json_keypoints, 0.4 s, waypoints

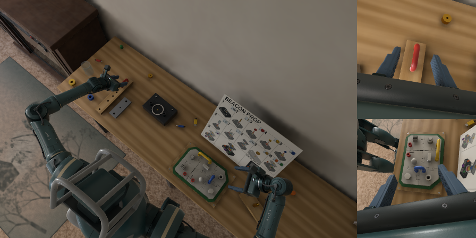R 360 -369 234, -5 70 -71, 100 8 1, 76. L 617 400 75, 69 -15 -71, -21 -98 0, 57. Base. Camera 87 -254 1324, 34 19 -92, 46 -89 -1
{"right": {"points": [366.5, -453.6, 319.6, 312.2, -373.2, 234.1, 408.1, -365.2, 234.9]}, "left": {"points": [534.1, 417.9, 160.4, 609.0, 362.5, 75.4, 624.9, 438.2, 75.3]}, "base": [0.0, 0.0, 0.000]}

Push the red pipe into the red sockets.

{"right": {"points": [366.4, -453.5, 319.6, 312.1, -373.1, 234.2, 408.0, -365.1, 234.9]}, "left": {"points": [547.2, 414.6, 134.0, 625.1, 373.5, 49.0, 635.0, 420.4, 48.9]}, "base": [-0.1, -0.2, 0.000]}
